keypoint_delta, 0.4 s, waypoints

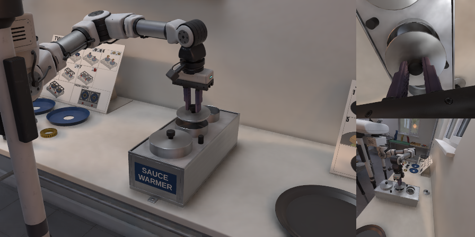R 54 390 970, 6 99 12, -88 0 48, 22. Base. Camera 1445, 1 41 91, 100 -2 0

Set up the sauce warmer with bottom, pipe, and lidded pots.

R498513494478500513518500492 B500500500
